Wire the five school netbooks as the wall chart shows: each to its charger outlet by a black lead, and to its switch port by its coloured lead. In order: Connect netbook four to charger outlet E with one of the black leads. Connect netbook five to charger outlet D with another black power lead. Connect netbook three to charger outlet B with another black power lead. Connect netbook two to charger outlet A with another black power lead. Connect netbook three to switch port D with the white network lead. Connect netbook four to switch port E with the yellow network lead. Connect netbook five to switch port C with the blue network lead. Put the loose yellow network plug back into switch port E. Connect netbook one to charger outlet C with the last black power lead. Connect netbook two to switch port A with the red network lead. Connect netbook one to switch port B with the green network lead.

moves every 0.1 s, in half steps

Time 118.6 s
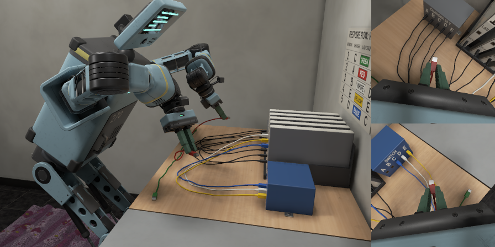C516 R512595501540581458428500431013e456529459 L547595606557582513521501402013e521533674

R605528540500438500500e524520506 L541498406498546499500
R602546539502446500500e534528512 L538500410498542499500
R598558538502454500500e541534517 L536500419500538500500
R593562533501460498500e542536519 L538500429500534500500
R586560522501470498500 L543502442498526499500
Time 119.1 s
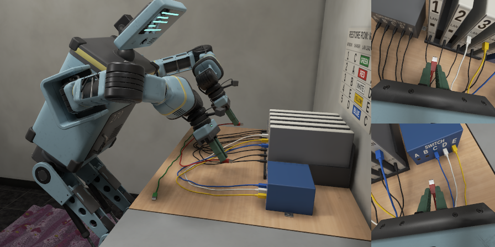C516 R539606511555581481468499405013e466536463 L557595583557582491484501401013e525534664

R577552510502482500500 L549506457498516499500
R566544500 L555510472500508500500
R560536491500498500500 L555512482
R550526488 L551510489
R541516490502500500500 L541510492e502504485
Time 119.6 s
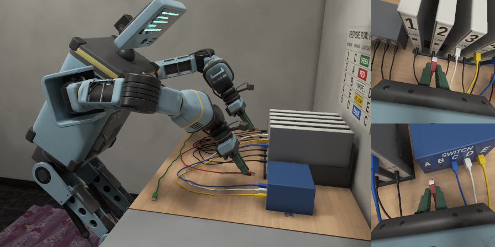C516 R557617510556581485476499403013e474543469 L571597576556582486476500403013e527538657

R523508494 L524506496
hold
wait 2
L500500500
hold
hold
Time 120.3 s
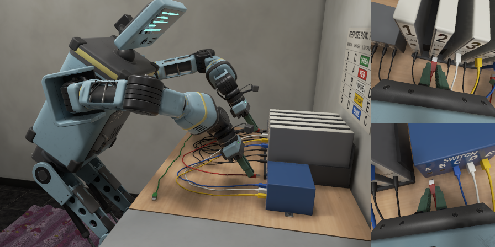C516 R560618509557581486476500403013e476544470 L574598575557581486476500403013e527538656

R512502497 L509500496
R523504494500498500500 L519500493498498500500
R526504496 L521500493
R520500497 L517500496
R514498497 L516500496
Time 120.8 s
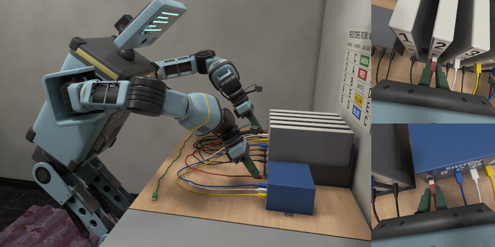C516 R564618508557581487477500403013e477545472 L578598574556581486477499403013e527539654

R512500497 L514500497
R510502498
L506500499500500498500
hold
hold
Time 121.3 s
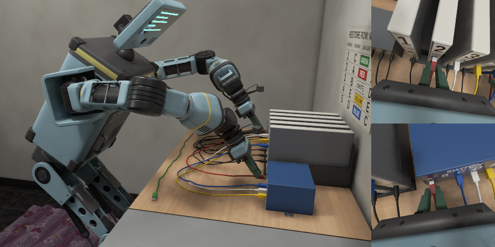C516 R565618508556581487477500403013e478545472 L579598573556581486477499403013e527540654

R514502497 L514500497
R521502495e511494512 L523500494
R525502494e512496516 L531500492
R529502493e509502510 L537500493
R529502493e505508505 L539500492
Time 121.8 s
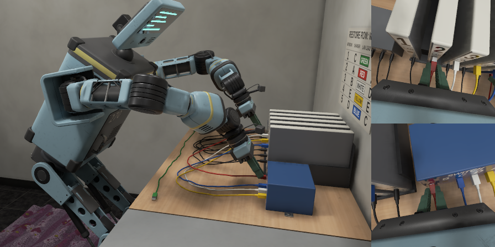C516 R568618508555582487477500403013e479545474 L579598573554583487477500403013e527540652

Re502506501
hold
hold
R516502496 L526502496
R508502498 L516502498
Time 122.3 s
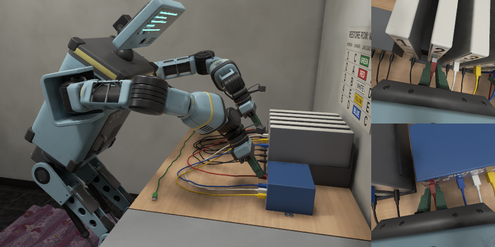C516 R568618508555582487477500403013e479545474 L580598573555583487477500403013e527540652

R502502500 L506502501
R498502500 L499500502
R498502499 L497500503
hold
hold
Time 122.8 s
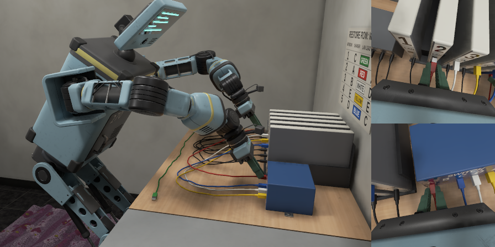C516 R567618508557581487477500403013e479545473 L579598574557581486477499403013e527540654

R498502500
hold
L500500500
R496502501499500502510
R496502501499500502509
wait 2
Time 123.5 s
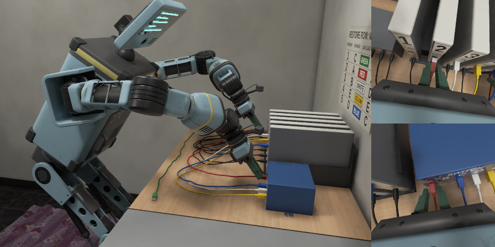C516 R567618508556581486477499403022e479545473 L579598574557581486477499403013e527540654

hold
hold
L508500498
L516500496
L517500494
L521500493
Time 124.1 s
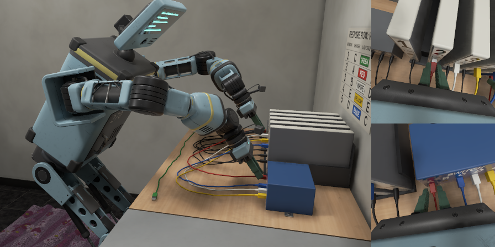C516 R567618508556581486477499403022e479545473 L581598573556581486477499403013e527540653

L523500492
L525500494
hold
hold
hold
L509500496
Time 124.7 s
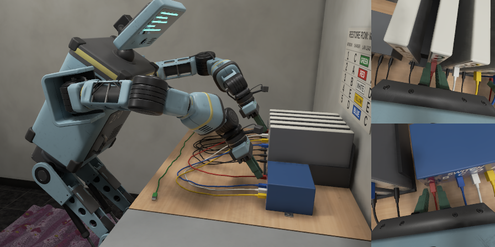C516 R567618508557581486477499403022e479545473 L583598573556582487477500403013e527541651

L503500497
hold
L503500497
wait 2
L500500500500500500500
hold
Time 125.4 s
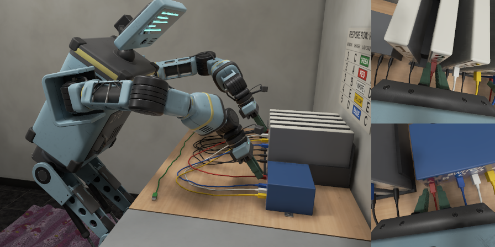C516 R567618508556581486477499403022e479545473 L583598573557581487477500403013e527540652

hold
hold
L500500500500500500510
L500500500500500500509
hold
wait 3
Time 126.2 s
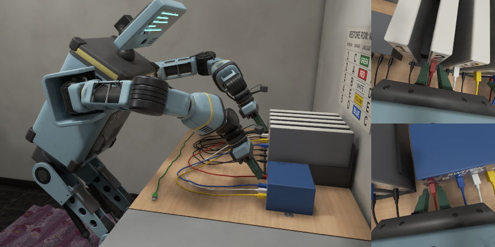C516 R567618508556581486477499403022e479545473 L583598573557581487477500403022e527540652

R482484502 L485486506
R462470505500504500500 L466470512500498500500
R441460504500510498500 L448460529500490500500
R424464500500516500500 L436464549500484500500
R416470494500522500500 L430474567500474500500
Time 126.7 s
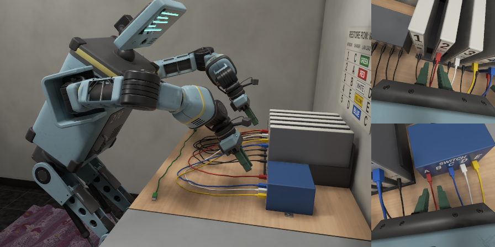C516 R555611509556581483470500404022e473540468 L573591579558581490483500401022e526535659

R411478489500530502500 L429486579500466500500
R411488483500536502500e475482483 L431498587500460500500
R414494478500540502500e478484485 L435510594500456502500
R415500474500542502500e483492490 L436516598500452502500
R415502474499546502500 L437522602500450502500
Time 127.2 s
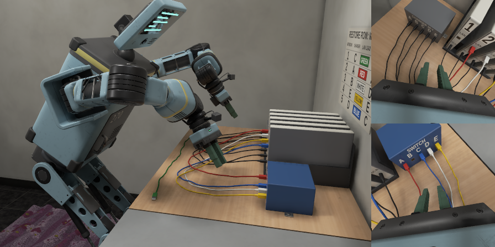C516 R532607504547581466441501419022e466536463 L554591603557581511520499402022e522532672

R415504474499546502500 L437522602502448501500e487502540
R415504474500546500500 L437524604502448501500e485504541
R415504472500546500500 L437524602500450502500e482510546
R415504474500546502500 L437524602500450502500
R415504474499546502500 L435524603500448502500e475508549
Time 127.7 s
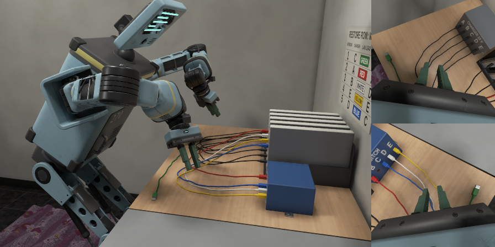C516 R509608497530582450413501450022e462537460 L537597630546582535562499421022e517534685

R416504475499546502500 L436524600500448502500e469498551
R416508475500546502500 L438530598500448500500e468510553
R420514476500546502500 L440540591502450500500e472528554
R432526482500544502500 L445556577500452502500e478542543
R445536487500542502500 L453566561500454502500e485544532
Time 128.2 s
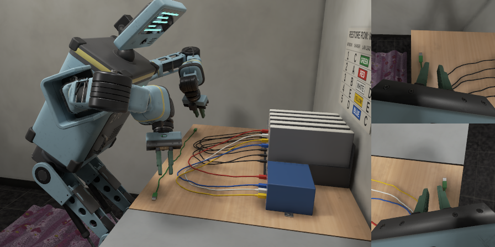C516 R487611492507582443401501489022e457540456 L521607655525582552591499458022e509539700

R461536491500534500500 L465564544500462502500
R472530495500524500500 L478552528500474500500
R485518498500512502500 L489530513500486500500
hold
R500500500500500500500
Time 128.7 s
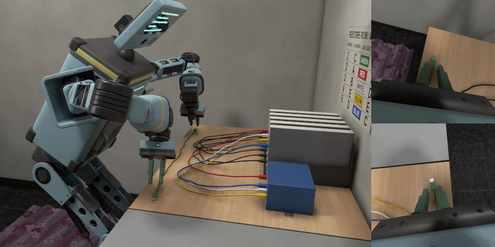C516 R481618490495582443400500508022e457545455 L515618661513582556598500478022e508546703

hold
hold
R501518487 L502518510
R501536477500498500500 L506536517500498500500
R500540482 L505540513
R500532492 L503534505
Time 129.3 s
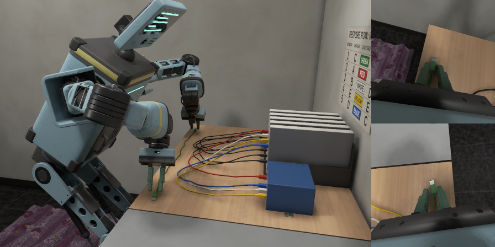C516 R481623487496582443400500507022e455548454 L516624664512582556598500479022e508549704

R501520498 L500520502
hold
L500502500500500500500
R500502500500500500478 L500502500500500500478
hold
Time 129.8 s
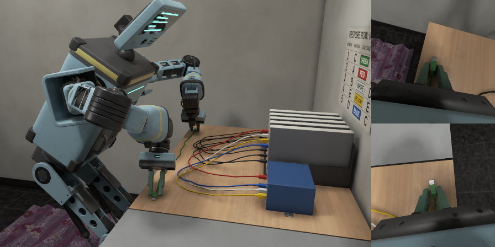C516 R481626487496582443400500507014e456550454 L516626664512582556598500479021e508550703

hold
hold
hold
hold
R500478500e498482499 L500480500
R498452500e487468497 L500452500e495492505
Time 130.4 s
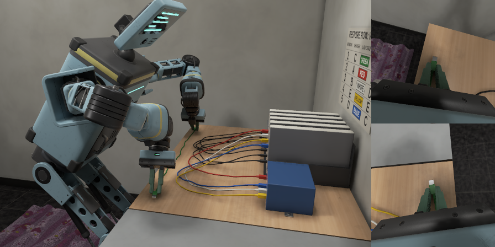C516 R481622487496582443400500507013e456548454 L516623664513582556598500479013e508550704

R489422505e478458495 L499420496e484458510
R483404508498498500500e474450494 L500402492500502500500
R506400509498486500500 L513396476502514500500
R533412510499472502500 L527410460502532501500
R552434512498456500500 L544434444502550501500
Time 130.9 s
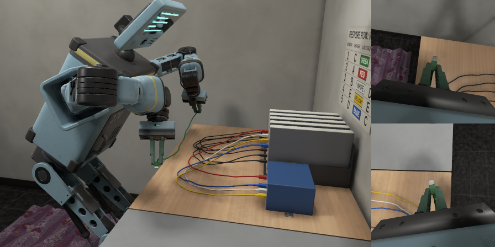C516 R484599489504582443400500492013e450536453 L520599657522582553593500462013e506538704

R562458516498444500500 L552456434500562500500e516462465
R562474518500440500500 L552474427500568500500
R563482520500440498500 L554482425500570500500
R567490523500438498500e489494497 L557486420500570500500
R576498523500438500500 L561488413500570500500
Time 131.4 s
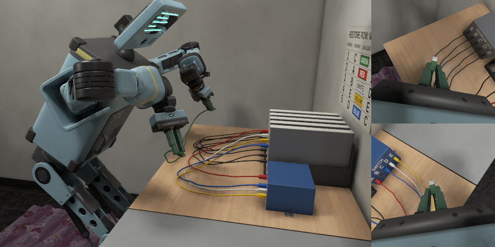C516 R501593495535581453420499440013e449532454 L535592637549581531552501415013e510532696

R588510524502440500500 L565492404498568500500e515492476
R599526525502442500500 L569498396498566500500e519494469
R604540528501448498500 L568504393498560499500e525502459
R602550528501454498500 L566508391498554499500e528504454
R602556528500456500500 L566510391498550500500
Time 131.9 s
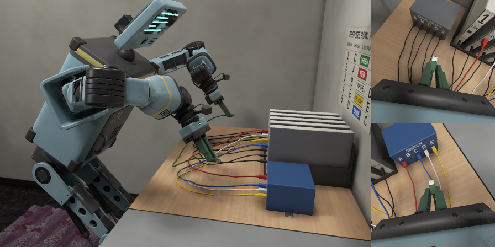C516 R528602501552581475457500410013e454537455 L553593608558581500499501400013e516531685

R599558525500462500500 L564512400498544500500
R591556517502472500500 L564514418498534500500
R582550507502480500500 L565514439498522499500
R571542497501488498500e537518524 L563514462498512499500
R561534489 L561516479
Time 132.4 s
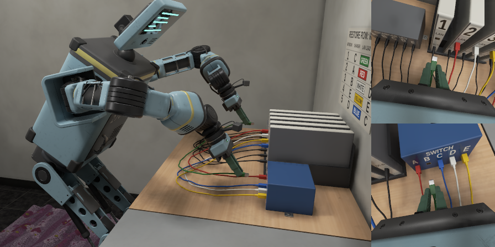C516 R551615503557581486477500403013e466544461 L570596591556581486476500403013e522535673

R552524487 L552514487500500500500
R543516491 L541512490e507506480
R523510494 L524506496e503498487
L508502500
hold
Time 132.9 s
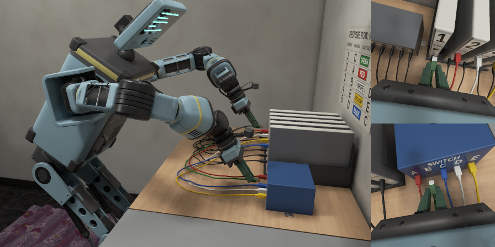C516 R558618501557581486477500403013e471546465 L577598589556581486476500403013e524536669

hold
L500500500
R500500500
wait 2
R514502497 L510500498500498500500
R525502494500500502500 L522500497498498500500
R525502494 L524502496
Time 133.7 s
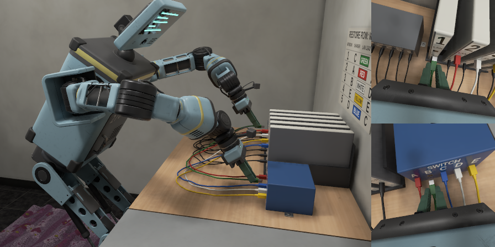C516 R560618500556582486476500403013e472546466 L579598589556581486477500403013e524537668

R519502495 L517500496
R516500496 L513500495
R512498497 L513500495
R510500498
R508500498500500498500
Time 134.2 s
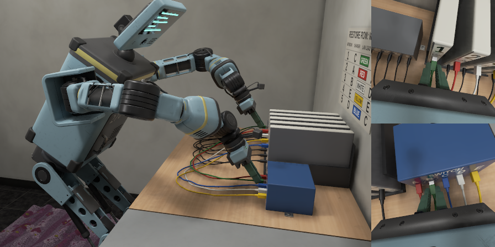C516 R564619500556582486476500403013e474547467 L583598588556582486477499403013e525538666

hold
hold
hold
R510500498 L512500497
R517500496 L519500495
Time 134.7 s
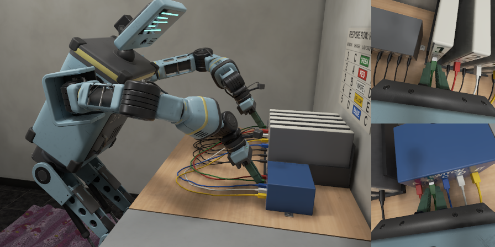C516 R564619500556582486476500403013e474547467 L583598588556582486477499403013e525538666

R525500494 L525500494
R529500493 L525500494
R523500494 L523500494
hold
hold
hold
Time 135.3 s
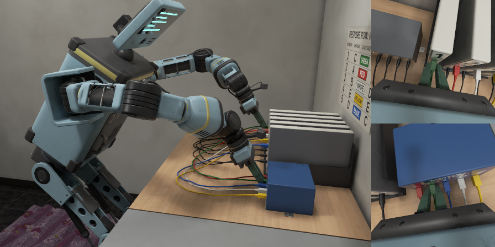C516 R566618499555583487476500403013e475548469 L585598588555582487477500403013e526538664

R509502496 L506500499
R500502498 L498500500
R498500499 L496500501
R498500500
hold
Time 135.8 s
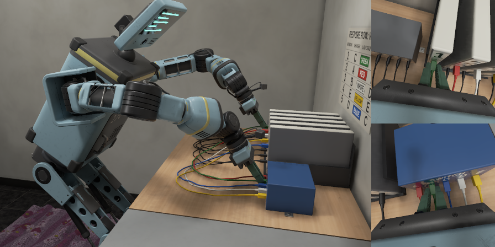C516 R566619499556581486477500403013e474547468 L585598588557581486477499403013e525538665

hold
hold
hold
R496500499
hold
hold
R500500500500500500500
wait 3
R498500500500500500510 L496498501500500500510
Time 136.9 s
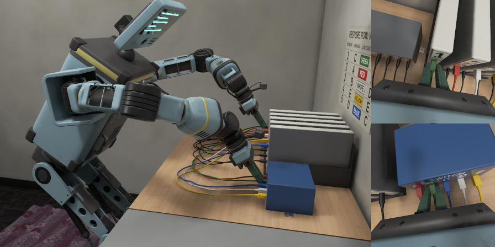C516 R566619499557581487477500403013e474548468 L585598588557581486477499403013e525538665

R498500500500500500509 L496498501500500500509
hold
hold
hold
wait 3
R502500500
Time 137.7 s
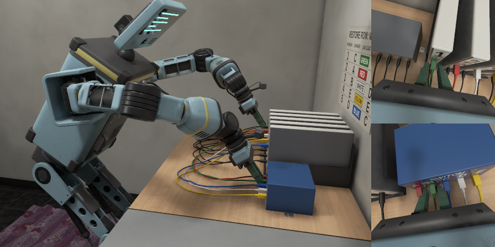C516 R566619499557581487477500403022e474548468 L585598588557581486477499403022e525538665

hold
R502500500500500502500
hold
hold
R480482503 L483486504
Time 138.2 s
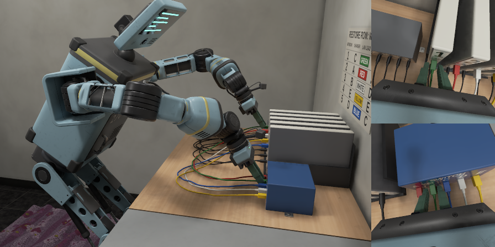C516 R566618499556582487477500403022e474548468 L585598588557581486477499403022e525538665

R459460508 L464470511
R442436508 L449460519
R434426508498502500503 L443462526500500502503
R429420505 L441464535
R425418504500500500519e444454473 L441464545502500500519
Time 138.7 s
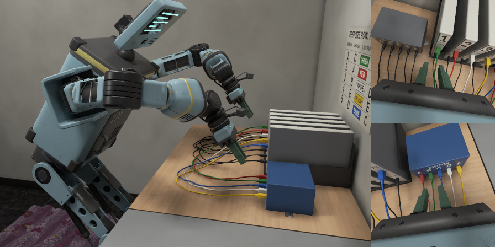C516 R549600502556581486476500403032e464539461 L570588595557581486477499403032e521532675

R422420494 L444464565
R422428484500500502531 L451466584500500502531
R426440477 L460472598e443496596
R433450471500500502537e432510467 L468476605500500502537e440514597
R435454469e434524467 L471476606e437542596
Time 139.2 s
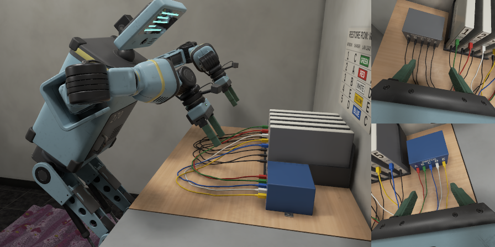C516 R529583497557581487477500403091e445534452 L559579619557581486476499403092e508532698

R437458468499500502526e438526472 L472478604500500502526e435550588
R446462472e445520478 L477482590
R458472479e459518485 L482484570502502501500
R477484489 L491492539
R493496496
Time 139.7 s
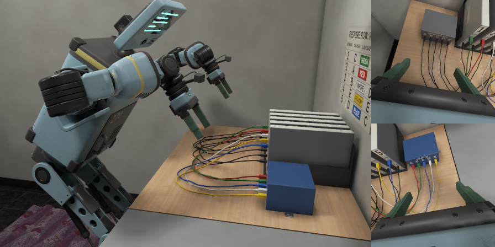C516 R518575492556582486477500403110e432539446 L554575637556582486475500403110e494541715

hold
hold
hold
hold
L500500500
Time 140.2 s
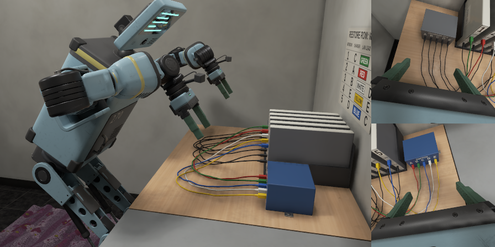C516 R518575492556582486477500403110e432539446 L554576637556582486476500403110e494541715

hold
hold
hold
hold
hold
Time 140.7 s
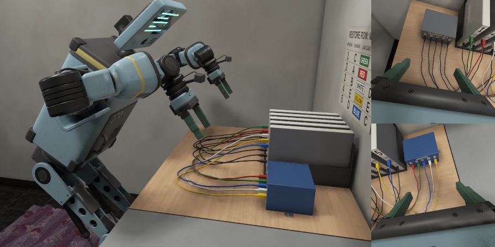C516 R518575491556582486477500403110e432539446 L554576637556582486476500403110e494541715

done
